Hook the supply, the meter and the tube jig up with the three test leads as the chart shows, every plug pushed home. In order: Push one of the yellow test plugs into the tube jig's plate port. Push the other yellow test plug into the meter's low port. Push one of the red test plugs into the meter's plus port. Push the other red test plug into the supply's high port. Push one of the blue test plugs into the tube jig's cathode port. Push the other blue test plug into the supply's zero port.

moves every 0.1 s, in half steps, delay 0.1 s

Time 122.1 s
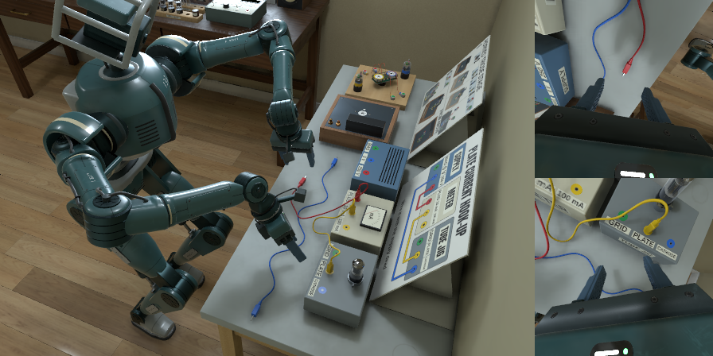C544 R514724411548587487526472408066e424663386 L522723491525595521408516535066e505657554

R459502438482476520500 L500554493513522490500
R472502461488484511500 L503554501508516493500
R489500481494492506500 L505548504504512495500
R498500497 L504532507503506498500
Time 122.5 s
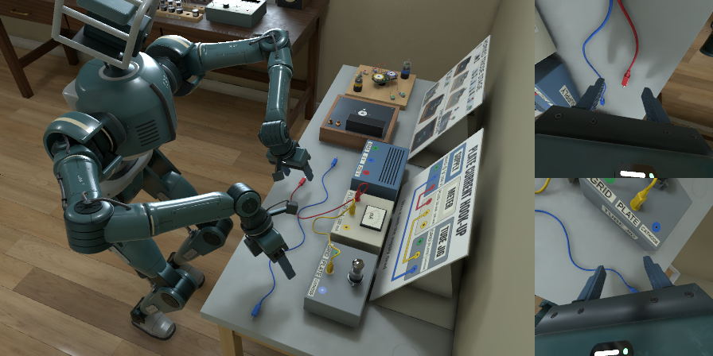C544 R506724400540590485543466416066e417662383 L522734489534591524415519550066e505661548

L502514503502502499500
hold
hold
L500500500500500500460
L501502502500498500460
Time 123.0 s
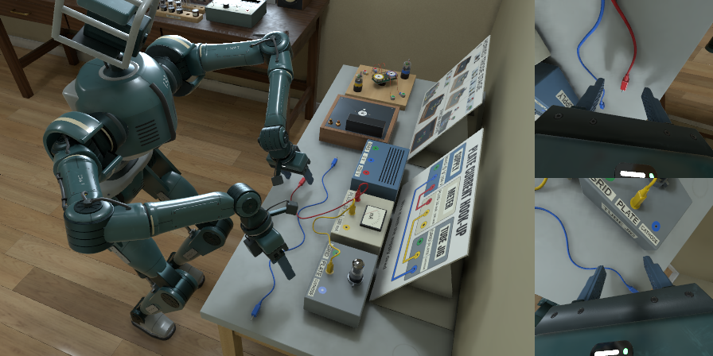C544 R506724400539591484544466417066e417662383 L523737490535590525416519551066e506663547

L502506503500498500460
L503508505500496500467
L506508506
L505508504
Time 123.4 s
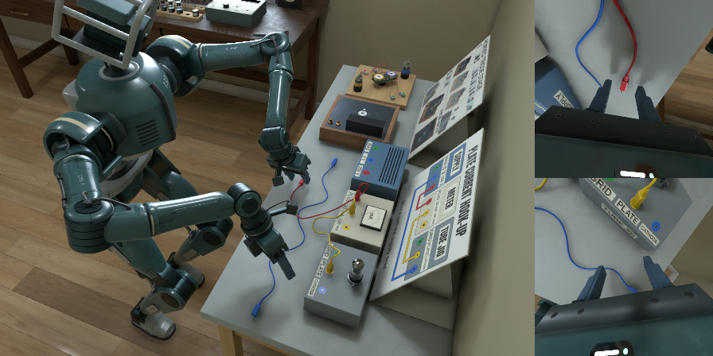C544 R506724400539591484544466417066e417662383 L523738491535590525416519550038e506663547

L502508503
L501510502
L501510502
L501508502
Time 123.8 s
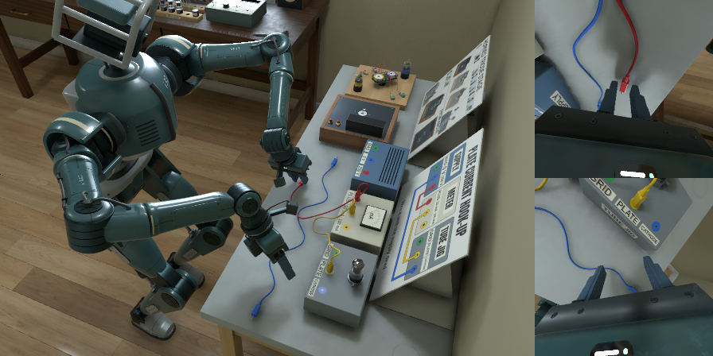C544 R506724400539591484544466417066e417662383 L524740492535590525415519550023e506664548

L503508505
L504508507
L504508507
L503506505
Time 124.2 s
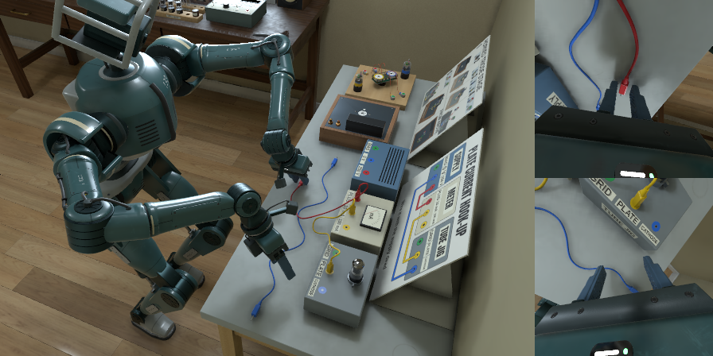C544 R506724400539591484544466417066e417662383 L524741492535590525415519550023e506665548

L500500500
hold
hold
hold
